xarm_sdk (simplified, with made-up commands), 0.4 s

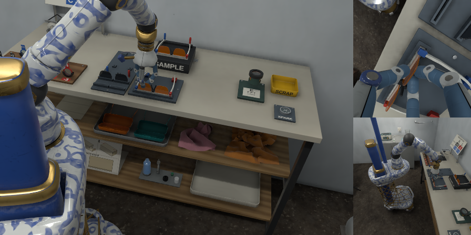R 359 -354 55, -3 3 -100, 92 -38 -4, 8, tips 0 -13 146, 8 7 147, -9 7 146. Base. Camera -744 -221 798, 75 -19 -63, -18 -98 7
arm.set_servo_cartesian([358.5, -353.9, 55.2, -177.6, -0.8, 67.4])
arm.set_gripper_position(45)
arm.move_thumb(0.0, -12.5, 146.3)
arm.move_index(8.5, 7.3, 146.5)
arm.move_middle(-9.2, 7.2, 145.5)
base.move(0.0, 0.0, 0.0)

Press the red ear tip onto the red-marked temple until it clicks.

arm.set_servo_cartesian([358.5, -353.9, 63.0, -177.6, -0.8, 67.4])
arm.set_gripper_position(175)
arm.move_thumb(0.0, -22.5, 146.3)
arm.move_index(19.1, 11.6, 146.8)
arm.move_middle(-20.0, 11.6, 146.8)
